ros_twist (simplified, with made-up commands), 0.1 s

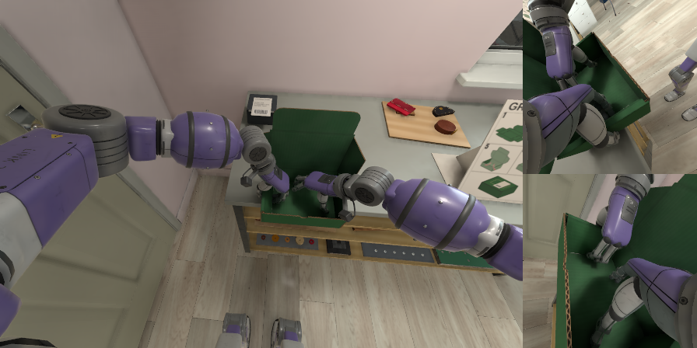R 427 -119 814, 4 3 -100, 62 78 5, 96, tips 15 -15 120, 24 105 124, 6 106 126, -10 41 66. L 417 16 824, 0 31 -95, -1 95 31, 30, tips 15 -27 123, 24 -71 124, 7 -72 124, -10 -41 61. Base. Head 5 55. Camera 115 7 1382, 57 5 -82, 9 -100 0

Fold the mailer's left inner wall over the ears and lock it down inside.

right_twist: {linear: {x: 0.000, y: 0.000, z: 0.000}, angular: {x: 0.00, y: 0.00, z: 0.00}}
right_gripper: {position: 0.096}
right_thumb: {thumb_x: 0.000, thumb_y: 0.000, thumb_z: 0.000}
right_index: {index_x: 0.000, index_y: 0.000, index_z: 0.000}
right_middle: {middle_x: 0.000, middle_y: 0.000, middle_z: 0.000}
right_ring: {ring_x: 0.000, ring_y: 0.000, ring_z: 0.000}
left_twist: {linear: {x: 0.000, y: 0.011, z: 0.009}, angular: {x: 0.00, y: 0.00, z: 0.00}}
left_gripper: {position: 0.013}
left_thumb: {thumb_x: 0.000, thumb_y: -0.012, thumb_z: -0.001}
left_index: {index_x: 0.002, index_y: 0.011, index_z: -0.002}
left_middle: {middle_x: 0.000, middle_y: 0.000, middle_z: 0.000}
left_ring: {ring_x: 0.000, ring_y: 0.000, ring_z: 0.000}
cmd_vel: {linear: {x: 0.000, y: 0.000}, angular: {z: 0.00}}
head: {pan: 0.00, tilt: 0.00}
